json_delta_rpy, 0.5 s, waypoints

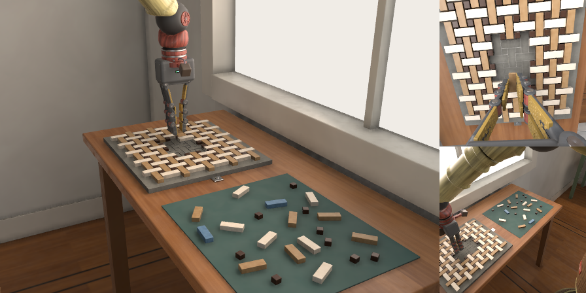R 765 126 61, 0 -1 -100, -93 37 0, 15. Camera -22 -734 469, 69 62 -38, 67 -74 0

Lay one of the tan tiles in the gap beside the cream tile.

{"arm": {"position": {"x": 2.2, "y": 15.6, "z": -14.0}, "rotation": {"roll": 0.5, "pitch": -0.1, "yaw": 2.6}, "grip": 0.09}}
